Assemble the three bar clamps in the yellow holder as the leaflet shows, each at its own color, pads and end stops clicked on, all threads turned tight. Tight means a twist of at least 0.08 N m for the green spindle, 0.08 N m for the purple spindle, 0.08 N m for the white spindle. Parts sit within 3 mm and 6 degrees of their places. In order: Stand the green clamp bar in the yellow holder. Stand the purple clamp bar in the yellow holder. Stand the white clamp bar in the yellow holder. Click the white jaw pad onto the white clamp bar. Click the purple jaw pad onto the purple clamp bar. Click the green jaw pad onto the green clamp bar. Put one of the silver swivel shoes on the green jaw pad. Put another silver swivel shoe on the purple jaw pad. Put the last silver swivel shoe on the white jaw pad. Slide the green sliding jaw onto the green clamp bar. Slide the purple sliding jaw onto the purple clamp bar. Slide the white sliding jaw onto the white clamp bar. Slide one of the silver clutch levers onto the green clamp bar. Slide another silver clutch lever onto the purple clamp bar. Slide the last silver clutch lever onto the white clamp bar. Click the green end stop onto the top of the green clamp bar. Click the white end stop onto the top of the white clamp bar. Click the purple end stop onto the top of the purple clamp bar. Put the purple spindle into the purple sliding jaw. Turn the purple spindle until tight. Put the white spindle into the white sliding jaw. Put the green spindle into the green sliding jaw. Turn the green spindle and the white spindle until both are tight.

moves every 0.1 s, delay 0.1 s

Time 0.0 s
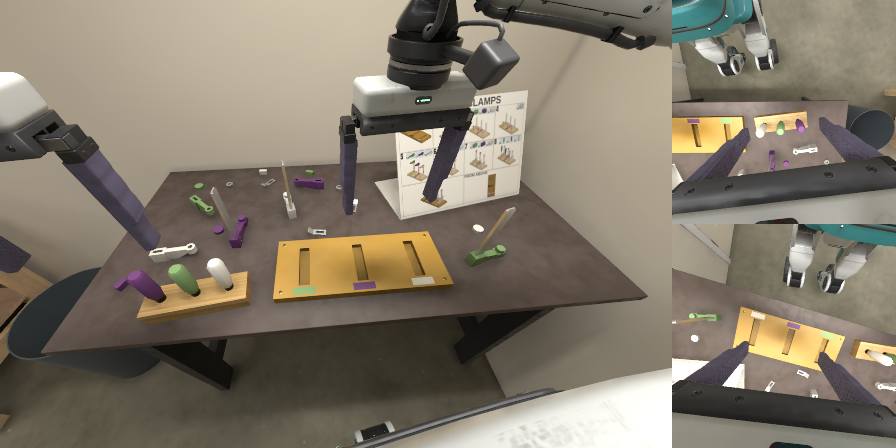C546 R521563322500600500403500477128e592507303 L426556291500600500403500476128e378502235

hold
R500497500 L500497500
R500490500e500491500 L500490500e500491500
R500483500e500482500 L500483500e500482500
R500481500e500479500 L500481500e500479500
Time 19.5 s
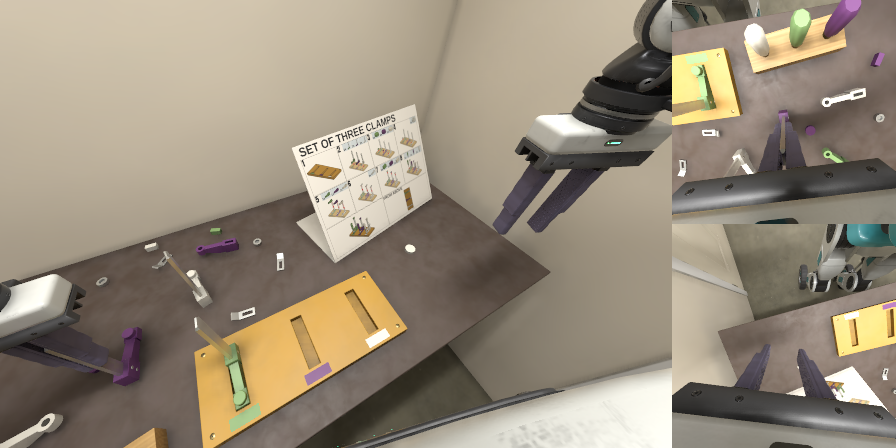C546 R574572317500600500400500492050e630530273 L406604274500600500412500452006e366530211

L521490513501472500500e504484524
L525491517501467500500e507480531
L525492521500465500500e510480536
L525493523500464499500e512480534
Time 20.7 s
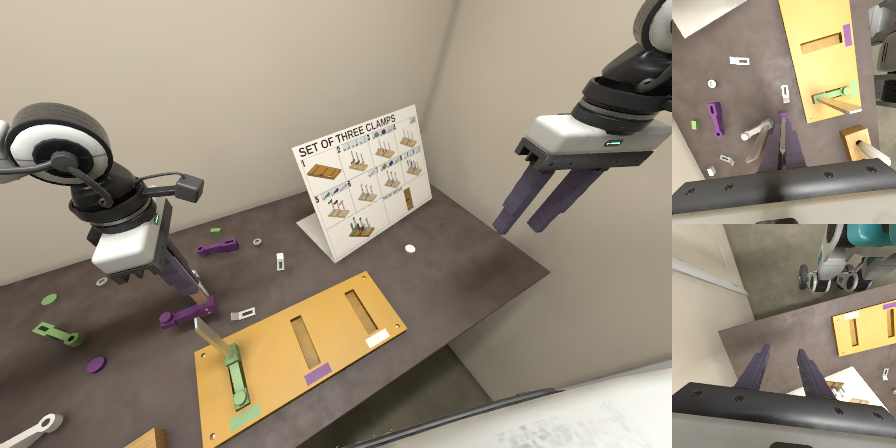C546 R574572317500600500400500492050e629530273 L435595301500600500537500407006e383510252

L527494516500464500500e525489521
L528494512500464500500e525489518
L529494507501465501500e525488515
L531494503501465501500e525487513
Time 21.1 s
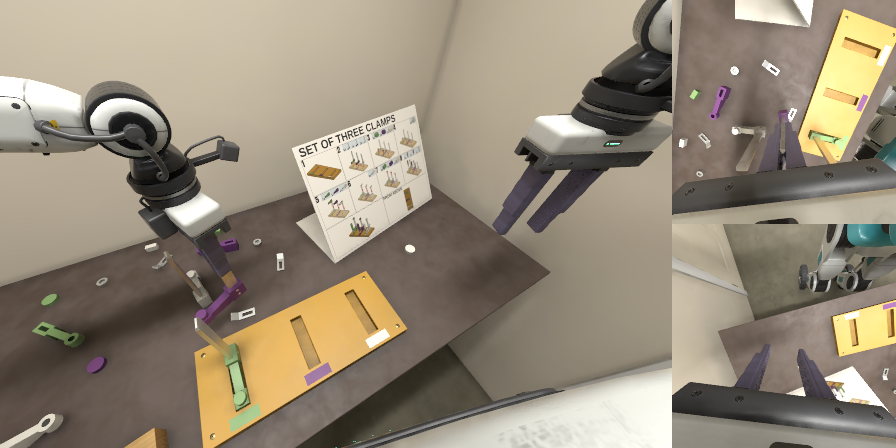C546 R574572317500600500400500492050e629530273 L448592309500600499584499446006e394505262

L533493497500464500500e525485510
L534494490500464499500e525484507
L536495483500465500500e526482504
L537498477499466500500e529482503
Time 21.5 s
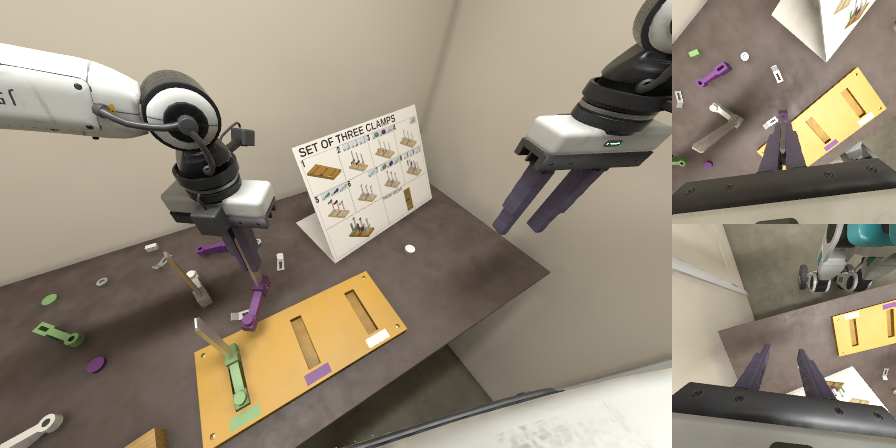C546 R574572317500600500400500492050e629530273 L463590308500600500600500498006e405498266

L534505475499470500500
L528512476500476500500
L517517484500485500500
L507517493499494500500
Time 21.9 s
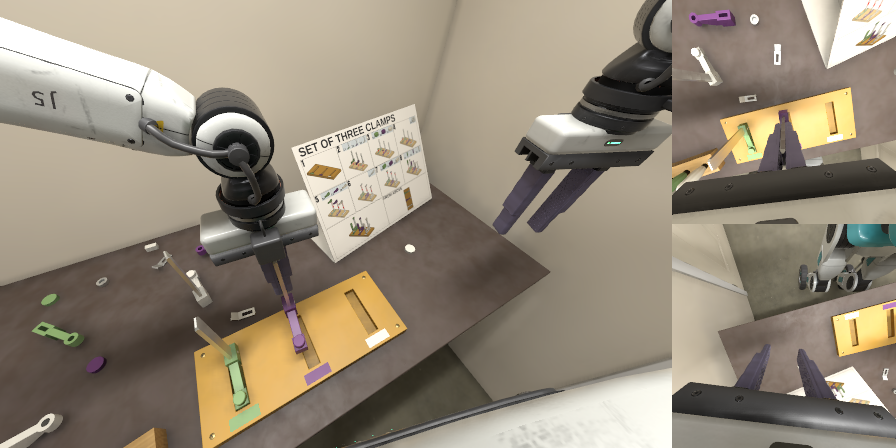C546 R574572317500600500400500492050e629530273 L478592298500600500591500542006e418491268

L502510498
L500503499
hold
hold
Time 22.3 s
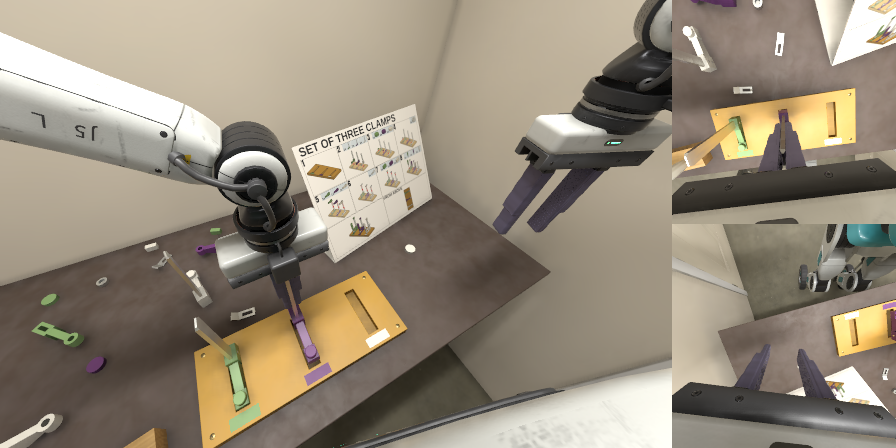C546 R574572317500600500400500492050e629530273 L480597296500600500588500547006e420492270

hold
hold
hold
L500504499499499499500
L499508499
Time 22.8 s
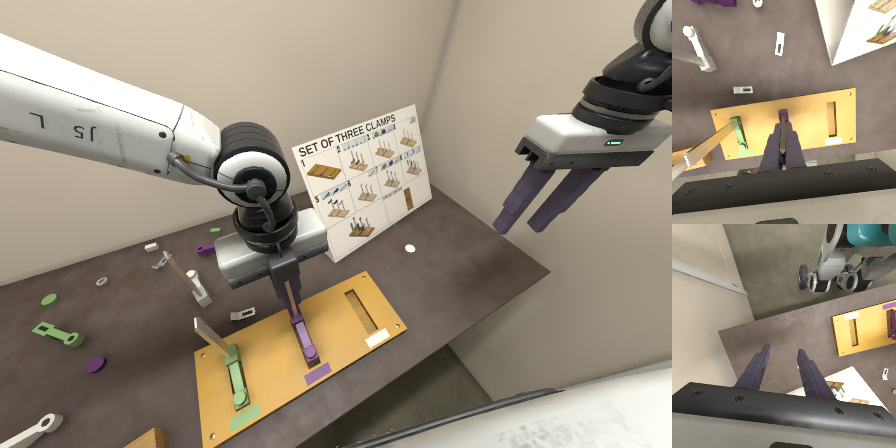C546 R574572317500600500400500492050e629530273 L480598296500600500588500547006e420493270

L499509499
L500508499
L500508499
L500507500
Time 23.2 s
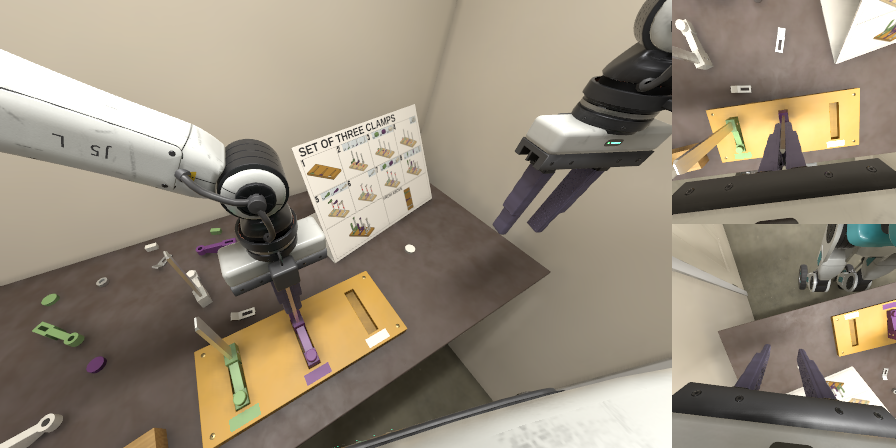C546 R574572317500600500400500492050e629530273 L480601296501600499588500548006e420494271

L500504500
hold
hold
L500500500500500500515
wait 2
